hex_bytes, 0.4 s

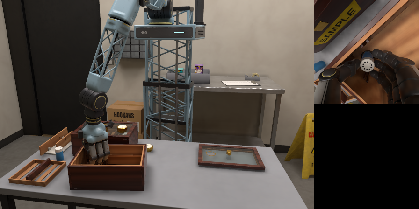R -280 526 977, -11 98 13, 68 17 -72, 32, tips 0 -27 176, 30 22 177, 0 29 180, -30 20 177. Base. Camera 1394, 0 28 96, 100 0 0

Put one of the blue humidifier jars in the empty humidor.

800800800800800800AFB8007797FC8008598078008177EE800865807800800800
